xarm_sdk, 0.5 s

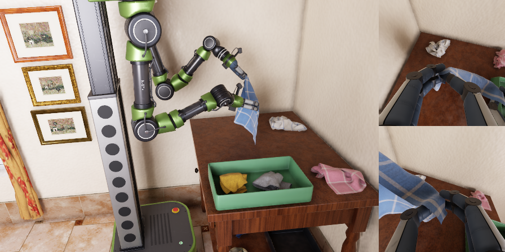R 565 -93 1019, 92 9 -39, 21 -94 28, 0, tips 0 -3 141, 12 4 144, -12 6 144. L 570 102 1116, 67 8 -74, 10 -99 -2, 0, tips 0 3 144, 12 -2 146, -12 -1 146. Base. Camera 90 -1291 1542, 12 89 -43, 99 -15 -5
right.set_servo_cartesian([564.9, -93.0, 1018.7, 144.8, -61.5, 44.3])
right.set_gripper_position(0)
right.move_thumb(0.0, -2.9, 141.4)
right.move_index(11.5, 4.1, 144.2)
right.move_middle(-11.5, 5.9, 144.2)
left.set_servo_cartesian([570.2, 102.2, 1116.5, -178.3, -42.1, 4.5])
left.set_gripper_position(0)
left.move_thumb(0.0, 2.9, 144.5)
left.move_index(11.5, -2.0, 146.5)
left.move_middle(-11.5, -0.9, 146.1)
base.move(0.0, 0.0, 0.0)

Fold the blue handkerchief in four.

right.set_servo_cartesian([542.2, -94.8, 1033.5, 149.2, -51.7, 41.7])
right.set_gripper_position(4)
right.move_thumb(0.0, 18.7, 127.1)
right.move_index(11.5, -13.8, 134.0)
right.move_middle(-11.5, -13.7, 134.0)
left.set_servo_cartesian([546.0, 117.4, 1093.3, -167.8, -41.7, -13.7])
left.move_thumb(0.0, -26.2, 123.9)
left.move_index(11.5, 22.9, 131.3)
left.move_middle(-11.5, 22.4, 131.2)
